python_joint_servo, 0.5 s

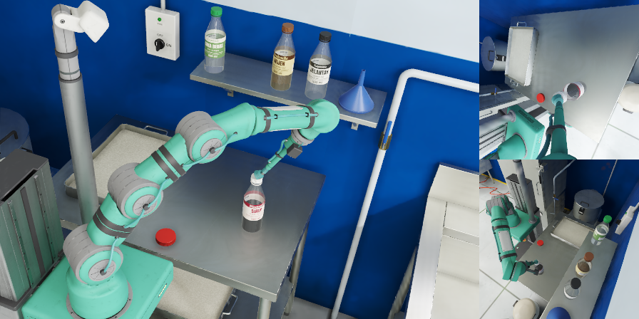R joints -53 37 12 55 -22 123 74, 317 510 221, -50 -10 -86, 77 40 -49, 40. Torso joints 582. Camera 664 -753 1365, -24 73 -64, 93 36 6
arm.servo_j([-0.921, 0.653, 0.202, 0.964, -0.391, 2.143, 1.295])
arm.gripper.move(0.040)
torso.move(0.582)

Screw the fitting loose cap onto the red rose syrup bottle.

arm.servo_j([-0.956, 0.552, 0.271, 1.043, -0.345, 1.942, 1.420])
